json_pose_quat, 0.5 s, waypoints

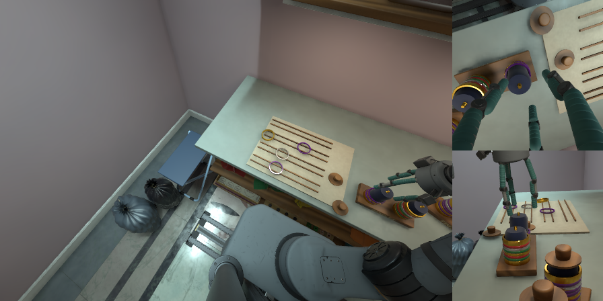R 481 -260 134, 9 12 -99, -43 90 7, 76. Base. Camera -4 200 788, 43 24 -87, 49 -87 0
{"arm": {"position": [0.481, -0.260, 0.134], "rotation": [0.059, -0.216, 0.974, 0.047], "gripper": 0.076}, "base": [0.000, 0.000, 0.000]}

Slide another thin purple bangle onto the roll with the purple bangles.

{"arm": {"position": [0.512, -0.151, 0.124], "rotation": [0.054, -0.217, 0.974, 0.040]}, "base": [0.000, 0.001, 0.000]}
